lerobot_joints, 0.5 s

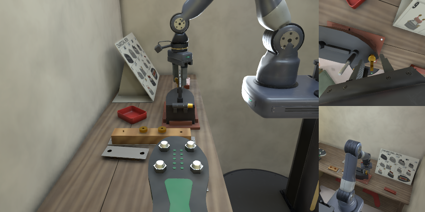R joints -1 32 104 0 45 -31, 440 5 120, 0 0 -100, 53 -85 0, 47. Torso joints 521. Base. Camera 452 925 412, 7 -91 -40, -100 -7 -4
{"j1.pos": -0.8, "j2.pos": 31.7, "j3.pos": 103.7, "j4.pos": -0.2, "j5.pos": 44.9, "j6.pos": -31.1, "grip.pos": 43, "t1.pos": 521.2, "forward.pos": 0.0, "left.pos": 0.0, "turn_left.pos": 0.0}

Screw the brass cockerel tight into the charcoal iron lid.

{"j1.pos": -0.7, "j2.pos": 31.8, "j3.pos": 103.5, "j4.pos": 0.0, "j5.pos": 45.1, "j6.pos": -95.0, "grip.pos": 43, "t1.pos": 521.2, "forward.pos": 0.0, "left.pos": 0.0, "turn_left.pos": 0.0}
